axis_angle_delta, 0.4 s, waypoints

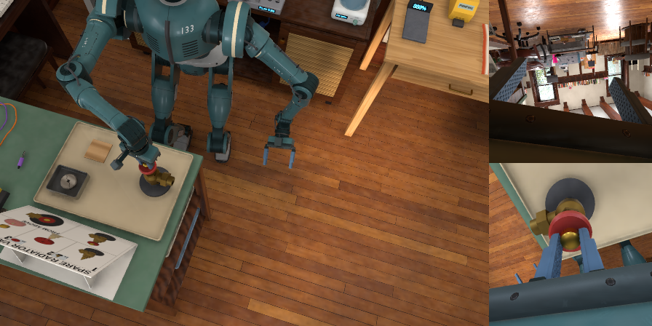R 533 -2 978, 0 -1 -100, -27 -96 1, 23. L 280 442 575, 94 1 -35, 11 94 33, 109. Base. Camera 980 361 2121, -40 -4 -91, -16 99 3

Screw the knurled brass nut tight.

right position: 0.1 0.0 0.1; rotation: 0.01 -0.01 -1.00 53.2; gripper: 1.4
left position: 0.0 0.0 0.0; rotation: 0.23 0.87 -0.44 0.2
base: 0.0 0.0 0.0
